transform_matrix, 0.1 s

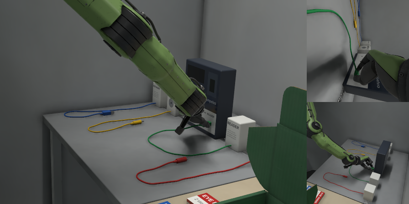R 355 -631 49, 50 -61 -62, 80 59 8, 4, tips 14 34 124, 16 61 126, 7 45 62, -10 43 55. Base. Camera -899 -566 484, 96 7 -29, 9 -100 4
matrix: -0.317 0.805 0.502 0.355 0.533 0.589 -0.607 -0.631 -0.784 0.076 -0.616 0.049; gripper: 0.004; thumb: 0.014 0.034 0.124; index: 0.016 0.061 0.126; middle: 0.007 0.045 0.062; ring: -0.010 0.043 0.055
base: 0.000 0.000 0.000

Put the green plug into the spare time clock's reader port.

matrix: -0.314 0.806 0.502 0.354 0.532 0.587 -0.610 -0.632 -0.786 0.075 -0.614 0.049; gripper: 0.007; thumb: 0.015 0.031 0.124; index: 0.016 0.063 0.126; middle: 0.006 0.045 0.062
